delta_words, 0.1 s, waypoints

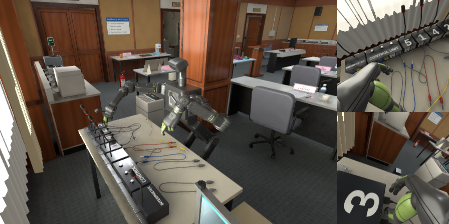R -549 790 1516, -18 98 -4, -34 -3 94, 39, tips 15 20 124, 24 74 125, 8 74 125, -10 41 62, -21 39 58. L 10 564 1046, 7 87 48, 76 -36 54, 96, tips 15 12 123, 23 -106 124, 6 -106 125, -10 -40 66, -21 -39 60. Base. Camera 1642, 0 40 91, 100 0 0

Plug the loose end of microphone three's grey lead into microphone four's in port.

R right 29 up 39 away 35 ccw 12 tipright 1 open 6t500497500i500504499m499503500r500500502l500500501 L right 1 up 1 away 1 tipaway 0t500500500i499500500m500500500r500500500l500500500 B500500500
